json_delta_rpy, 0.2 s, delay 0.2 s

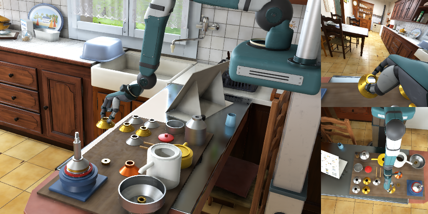R 621 106 163, 20 42 -88, 91 -41 0, 18, tips 16 24 124, 15 68 125, 6 44 63. Camera -49 1162 750, 35 -85 -39, -91 -40 6

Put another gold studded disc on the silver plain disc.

{"arm": {"position": {"x": -5.6, "y": 37.0, "z": 24.0}, "rotation": {"roll": 0.0, "pitch": 0.0, "yaw": 3.8}, "grip": 0.03}}
